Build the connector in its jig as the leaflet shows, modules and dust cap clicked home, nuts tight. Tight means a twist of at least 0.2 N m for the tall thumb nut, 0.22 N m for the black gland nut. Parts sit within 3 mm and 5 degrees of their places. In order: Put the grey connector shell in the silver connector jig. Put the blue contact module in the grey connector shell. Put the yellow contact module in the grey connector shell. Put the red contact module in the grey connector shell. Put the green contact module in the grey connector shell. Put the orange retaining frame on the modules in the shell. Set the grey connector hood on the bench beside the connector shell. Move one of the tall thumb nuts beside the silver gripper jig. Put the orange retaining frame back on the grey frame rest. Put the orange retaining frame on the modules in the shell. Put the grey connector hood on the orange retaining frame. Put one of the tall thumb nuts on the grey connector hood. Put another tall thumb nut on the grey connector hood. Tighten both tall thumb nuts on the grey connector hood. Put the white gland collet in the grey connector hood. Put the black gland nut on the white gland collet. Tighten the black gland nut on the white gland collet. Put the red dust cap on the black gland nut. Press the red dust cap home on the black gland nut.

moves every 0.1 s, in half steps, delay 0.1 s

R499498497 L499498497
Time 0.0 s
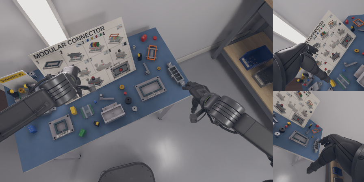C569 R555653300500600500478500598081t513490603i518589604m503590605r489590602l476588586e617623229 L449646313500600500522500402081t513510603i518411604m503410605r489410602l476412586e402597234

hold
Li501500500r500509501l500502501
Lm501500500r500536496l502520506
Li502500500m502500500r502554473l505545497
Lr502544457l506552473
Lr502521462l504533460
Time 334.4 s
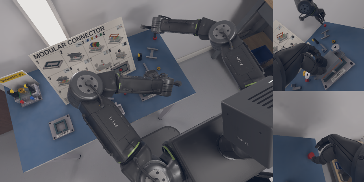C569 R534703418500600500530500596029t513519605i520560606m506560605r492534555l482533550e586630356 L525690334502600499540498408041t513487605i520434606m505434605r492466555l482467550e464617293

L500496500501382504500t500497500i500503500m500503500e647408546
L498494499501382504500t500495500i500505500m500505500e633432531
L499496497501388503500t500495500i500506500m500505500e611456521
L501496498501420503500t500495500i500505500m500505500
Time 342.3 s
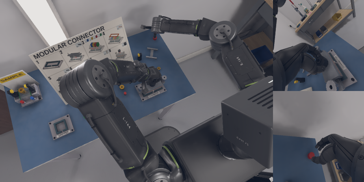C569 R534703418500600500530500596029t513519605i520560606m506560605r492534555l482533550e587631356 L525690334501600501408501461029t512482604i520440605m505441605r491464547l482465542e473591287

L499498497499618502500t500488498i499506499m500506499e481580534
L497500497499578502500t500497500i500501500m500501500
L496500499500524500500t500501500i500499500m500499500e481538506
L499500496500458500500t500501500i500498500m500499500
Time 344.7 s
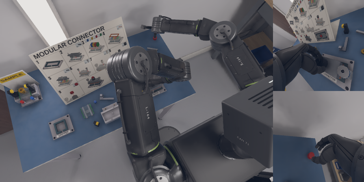C569 R534703418500600500530500596029t513519605i520560606m506560605r492534555l482533550e587631356 L525690334500600500598500480030t512482604i520440605m505439605r491466554l482467549e497598303

Lt502481495i499510497m500509497l500500498
L499498497500532500500i499510498r500500498e478504497
L499498497500574500500r500500498l500500498e451504488
L499498497500610500500r500500498l501500498e443484475
L499498497500626500500e428482464
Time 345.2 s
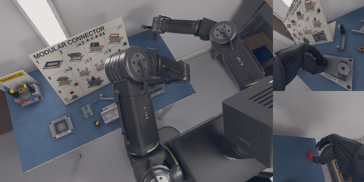C569 R535703418500600500530500596029t513519605i520560606m506560605r492534555l482533550e587631356 L525690334500600500593500464029t512482604i520440605m505440604r492466552l482467547e494599302

L499498496500632500500m500508498r500500498l500499498e397508456
L501498496500634500500e368532446
L499498497503634499500
L499498497503634499500r500499498l500499499e402508432
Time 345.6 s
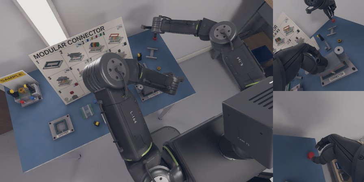C569 R534703418500600500530500596029t513519605i520560606m506560605r492534555l482533550e587631356 L525690334500600499543499410029t513482604i520440605m505440605r492466549l482466544e479599296

L499498496503636499500e442478439
L501498496500634500500
L499498496501616498500
L499498497501590498500
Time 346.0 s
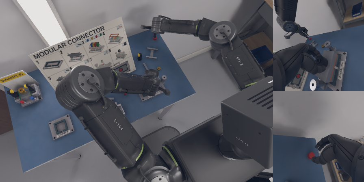C569 R534703418500600500530500596029t513519605i520560606m506560605r492534555l482533550e587631356 L525691334499600500466500406029t513482604i520440605m505440605r492465548l482465543e467597286

L499498497501570498500t500481495r500499499
L501496498501560498500
L501496498500558500500e530486512
L501498498500574500500
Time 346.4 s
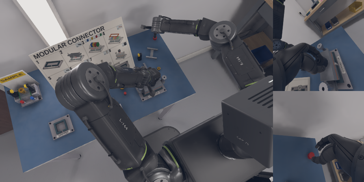C569 R534703418500600500530500596029t513519605i520560606m506560605r492534555l482533550e587631356 L525690334500600500426501433029t513481604i520440605m505440605r492465547l482465543e471591285

L499498496499600502500t501482496r500499500e505528525
L501498498499620502500e494552532
L501498498499628502500t500486497i499507498m500506498e484576537
L497500497499596502500t500494499i500503500m500502500e482574530
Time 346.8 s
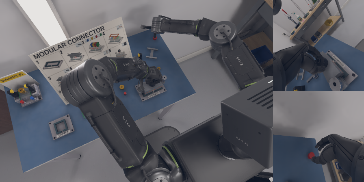C569 R534703418500600500530500596029t513519605i520560606m506560605r492534555l482533550e587631356 L525690334501600501402501480029t512482604i520440605m505441605r492464547l482465543e472594289

L496500499499548502500t500499500i500499500m500499500r500501500e480552515
L497500497499482502500t500501500i500499500m500499500
L499500497500426500500t500502500i500498500m500498500
L501498498500388500500t500502500i500498500m500498500
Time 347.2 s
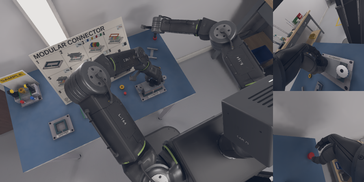C569 R534703418500600500530500596029t513519605i520560606m506560605r492534555l482533550e587630356 L525690334500600500401500517032t512483605i520439606m505439605r492465547l482465543e469602291

L501498498501372498500t500504500i500496500m500496500
L501496498501372498500i500496500m500496500r500502502l500501501
L501498498503376499500t501502500m500497500r500501505l501502503e546444494
L498498499502376501500l501503504e545462504
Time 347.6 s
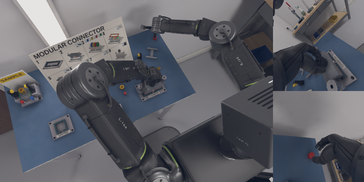C569 R534703418500600500530500596029t513519605i520560606m506560605r492534555l482533550e587631356 L525690334501600499413500451039t512487605i520435606m505435605r492465547l482465543e471592286

L496500499501372503500r500500503l500501504e525492512
L495502496499368502500r500500502l500500503e499530523
L494502494497366501500r500500502l500500502e479570533
L494502492497366503500e484590548
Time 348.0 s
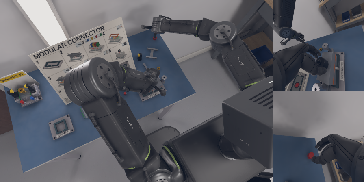C569 R534703418500600500530500596029t513519605i520560606m506560605r492534555l482533550e587631356 L525690335502600501469502405042t513488605i520434606m505434605r492466552l482467548e475589288

L494502492497366503500r500500502l500500501e515582557
L499500491497366503500l500500501e566538562
L502500492497366501500e613488554
L504498493499364502500t500495500i500505500m500505500r500500501e613486547
